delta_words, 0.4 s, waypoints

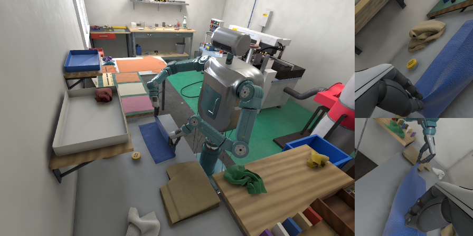R -104 755 1053, 1 100 -5, 21 -5 -98, 0, tips 14 41 125, 21 46 124, 5 53 127. L 33 765 747, -4 100 -1, 97 4 23, 0, tips 15 -38 125, 21 -52 126, 2 -49 125. Base. Camera 860, 4 59 80, 100 -7 0

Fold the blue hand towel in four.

R left 29 down 9 near 14 tipaway 0t505534483i498481490m500487493 L left 23 down 6 near 11 ccw 1t505466483i498524488m503509494
